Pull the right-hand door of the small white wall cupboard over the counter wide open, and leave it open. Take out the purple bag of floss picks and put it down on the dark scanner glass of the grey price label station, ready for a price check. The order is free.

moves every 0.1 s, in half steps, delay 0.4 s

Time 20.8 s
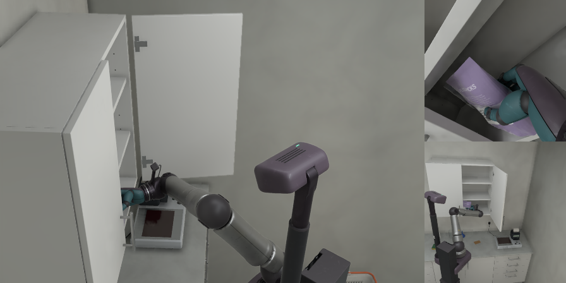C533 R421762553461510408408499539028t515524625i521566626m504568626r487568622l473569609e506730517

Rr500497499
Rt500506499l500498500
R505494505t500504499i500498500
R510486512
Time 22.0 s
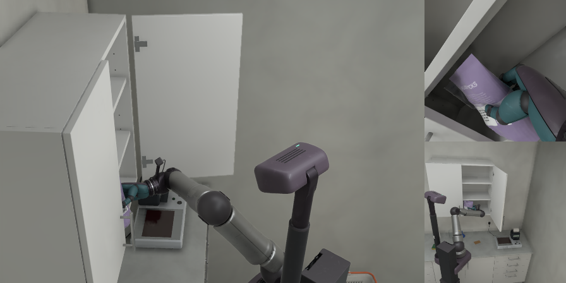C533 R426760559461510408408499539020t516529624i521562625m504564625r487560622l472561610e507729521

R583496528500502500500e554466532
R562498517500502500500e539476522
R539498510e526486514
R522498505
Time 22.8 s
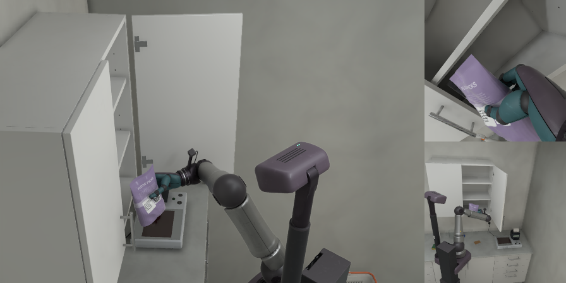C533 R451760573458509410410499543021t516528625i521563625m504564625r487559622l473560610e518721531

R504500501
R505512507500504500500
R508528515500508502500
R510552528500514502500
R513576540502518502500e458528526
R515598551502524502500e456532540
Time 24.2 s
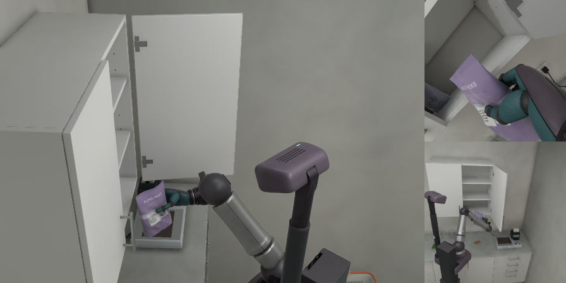C533 R455790589436509424423496564021t516528625i521563625m504564625r487559622l473560610e507730544

R512614570504532503500e493568590
R509608578504532503500e496572586
R506602586502532502500e509570590
R503594593502532502500e516568585
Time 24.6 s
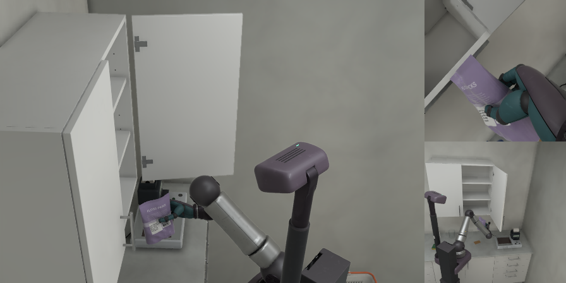C533 R456811600423509436436494577021t516528625i521563625m504564625r487559622l473560610e500742556

R500586601504532503500
R497576607504532503500
R492568612504530503500e525564566
R489558618504530503500e533558565
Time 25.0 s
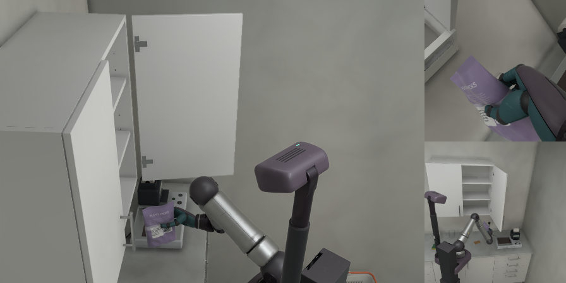C533 R457829614413508452451492587021t516528625i521563625m504564625r487559622l473559610e499754571

R487550621504528503500e551548570
R484540625504528501500e559546569
R482534627504526501500e565548568
R480528628504526501500e560554561
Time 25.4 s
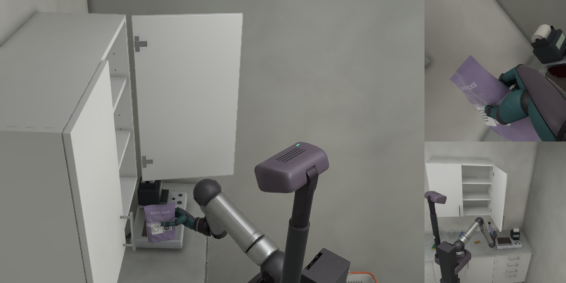C533 R456841630406508466465490593021t516528625i521563625m504564625r487559622l473559610e502766583

R480528626504526501500e562564559
R479532622504526501500e563572553
R482538615504524501500e558586547
R487548593504520501500e544596534
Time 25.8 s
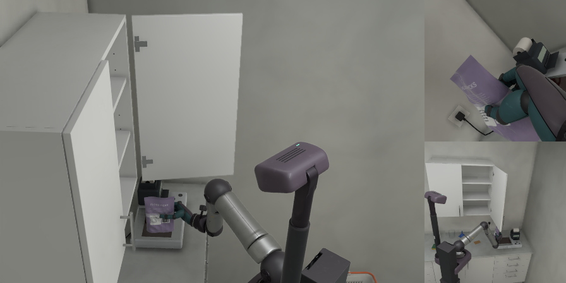C533 R453850655402507483482487598020t516528625i521563625m504564625r487559622l473559610e511774595

R490556569504514501500
R494562542e517592508
R497558522502506500500e519582507
R499550508
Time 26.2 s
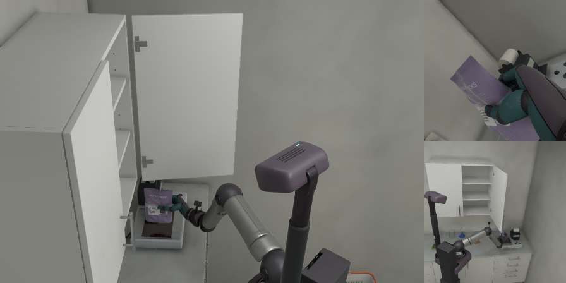C533 R449856676400506497496485599020t516528625i521563625m504564625r487559622l473559610e522786604

R500540500
R500524498
hold
hold
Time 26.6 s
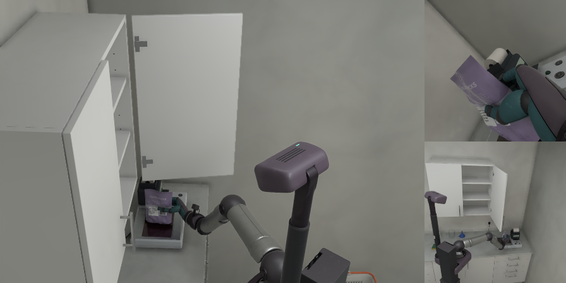C533 R448867684400506502501483599020t516528625i521563625m504564625r487559622l473559610e526802607

hold
hold
hold
Rt499497500i500505501m500505501r500505501l499507501
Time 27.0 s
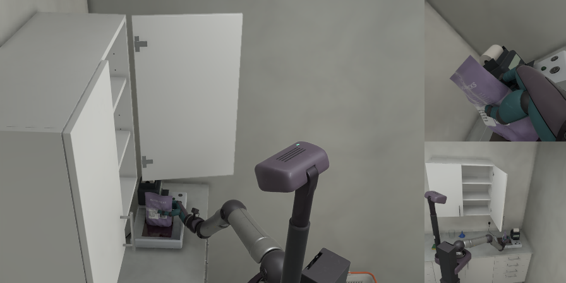C533 R448871684400506503502483599020t516528625i521563625m504564625r487559622l473559610e527808607

Rt499487500i500515501m500515501r500518501l499514501
Rt499481500i500521500m500517501r500523500l499522501
Rt500482499i500518499m500517499r500517499l500517500
Rt500489499r500511499l501512499
Rt500496499r500506499l501508498
Rt500499500m500501500
hold
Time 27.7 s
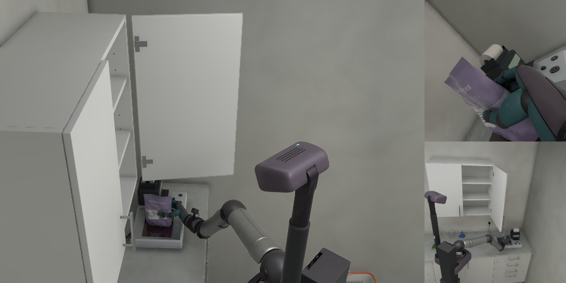C533 R448871684400506503502483599050t515514625i521579626m504579626r487578623l472577611e527808607

hold
R502498498t500495500i500505500m500505500r500506500l500505499
R510498497t500483500i500516500m500517500r500516500l499514494
R523498497t500481499i500516500m500520500r500519500l500514494
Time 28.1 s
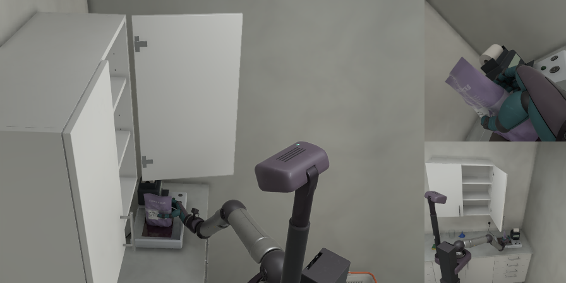C533 R448871684400506503502483599064t515507624i521586625m504586625r487586622l473588609e527808607

R541496498l499511495
R555496498i500505499r500507500
R565496497i500503499r500502500
R571494498
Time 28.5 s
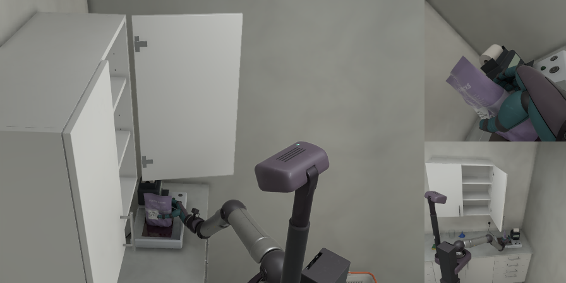C533 R449871684400506503502483599085t515497625i521597626m504596626r487597622l472597606e527808607

R575492496498498498500
R577488497
R579478497495500493500
R577470497493500491500
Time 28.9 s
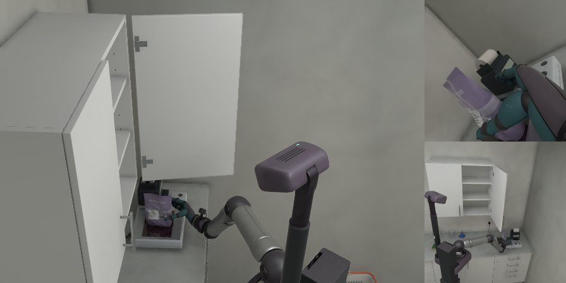C533 R458871684400506503502483599096t515488623i521604625m504606625r487607622l472604603e531805609

R569458498491500489500
R557458496491500489500e513424496
R541462496491500489500e507436495
R529472496493500491500
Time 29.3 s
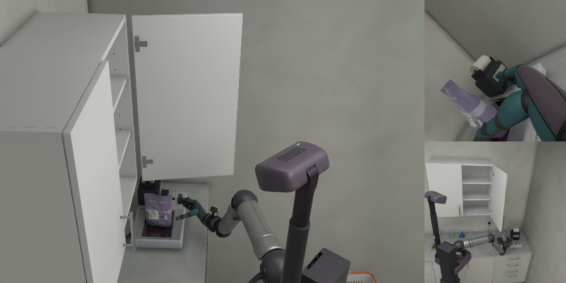C533 R471869684400508503502485599096t515488623i521605624m504606625r487607622l472604603e538799611

R514482498
R508492497
hold
hold
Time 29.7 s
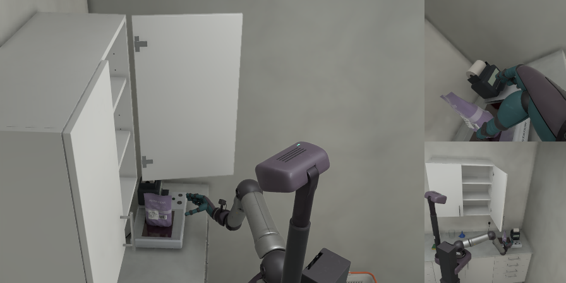C533 R480863683401515503501490600096t515488623i521606624m504606625r487607622l472604603e541786611

hold
hold
R500498498
R496498497
R497498495
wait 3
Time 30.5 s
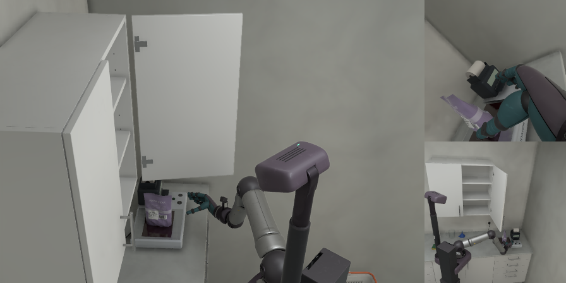C533 R482861683401517502501492600096t515488623i521606624m504606625r487607622l472604603e542783611

hold
hold
hold
hold
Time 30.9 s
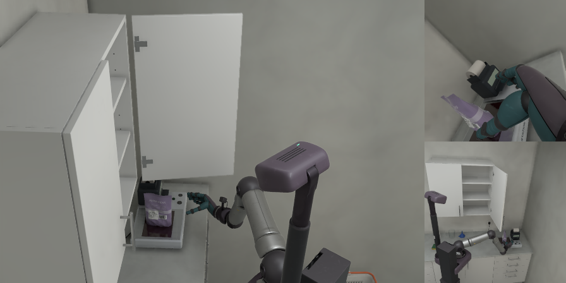C533 R481861683401517502501492600096t515488623i521606624m504606625r487607622l472604603e542783611

hold
hold
hold
hold
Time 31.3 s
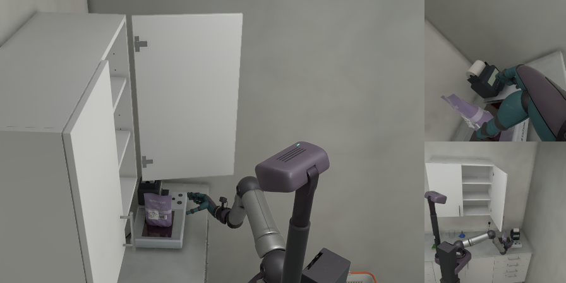C533 R481861683401517502501492600096t515488623i521606624m504606625r487607622l472604603e542783611

hold
hold
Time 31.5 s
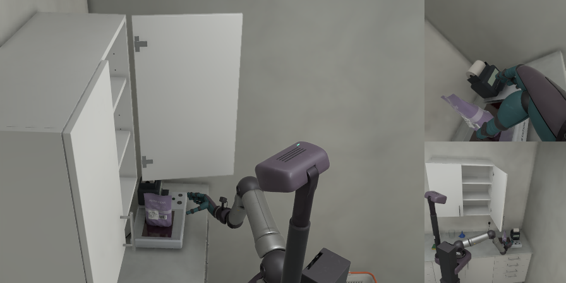C533 R481861683401517502501492600096t515488623i521606624m504606625r487607622l472604603e542783611

R500498498
done
